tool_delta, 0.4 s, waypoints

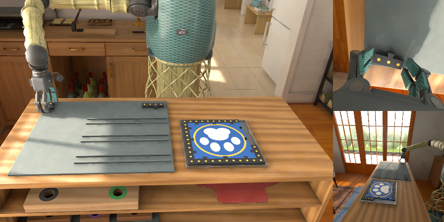R -513 694 1131, 0 100 0, -7 0 -100, 82. Base. Camera 725, 1 53 85, 100 -2 0

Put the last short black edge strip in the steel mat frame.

R500500502500500500482 B500500500
